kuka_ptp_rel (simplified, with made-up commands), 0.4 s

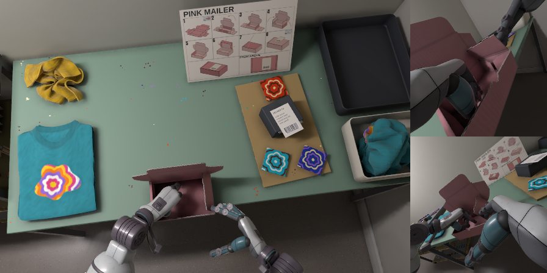R joints 26 39 -22 124 43 -37 72, 609 -66 889, 14 90 -42, 98 -18 -6, 119, tips 21 -13 152, 30 129 154, 6 131 155. L joints 47 27 -29 100 50 -50 -17, 749 51 797, 25 -25 -93, -66 67 -36, 0, tips 30 -55 100, 25 -63 154, 8 -54 93. Torso joints 462. Base. Camera 557 -27 2106, 30 -4 -95, -13 -99 0

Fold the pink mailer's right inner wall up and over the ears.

R: PTP_REL {A1 -2.92, A2 6.33, A3 2.61, A4 1.12, A5 5.86, A6 3.90, A7 -1.54}
R: GRIP(91.5)
R: SET_thumb({thumb_x 0.2, thumb_y 15.4, thumb_z 0.7})
R: SET_index({index_x 0.0, index_y -14.3, index_z 0.5})
R: SET_middle({middle_x -2.0, middle_y -10.4, middle_z -1.3})
L: PTP_REL {A1 -0.01, A2 -0.03, A3 -0.01, A4 0.08, A5 -0.13, A6 -0.05, A7 0.09}
SET_base({forward 0.0, left 0.1, turn_left 0.05})
